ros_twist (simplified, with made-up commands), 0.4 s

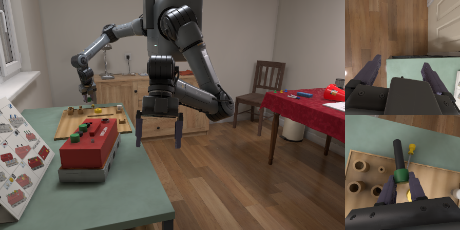R 395 -507 90, -1 -49 -87, -93 -31 19, 30. L 220 595 227, 16 41 -90, 98 -19 9, 94. Base. Camera 380 1214 511, -29 -91 -31, -95 30 1

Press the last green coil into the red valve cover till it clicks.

right_twist: {linear: {x: 0.005, y: 0.223, z: 0.083}, angular: {x: 0.52, y: 0.12, z: 0.12}}
right_gripper: {position: 0.000}
left_twist: {linear: {x: 0.000, y: 0.000, z: 0.000}, angular: {x: 0.00, y: 0.00, z: 0.00}}
left_gripper: {position: 0.094}
cmd_vel: {linear: {x: 0.000, y: 0.000}, angular: {z: 0.000}}
